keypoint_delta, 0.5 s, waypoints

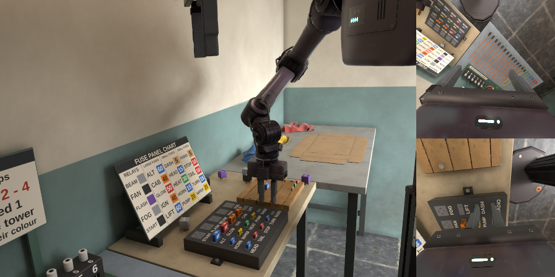R 159 422 917, 0 100 0, 88 0 -48, 26. L -4 -17 535, 0 100 0, 16 0 -99, 110. Base. Camera 498, -1 24 97, 100 5 0

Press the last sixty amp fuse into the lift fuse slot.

R531508685501501499501501499 L500500501 B500500500
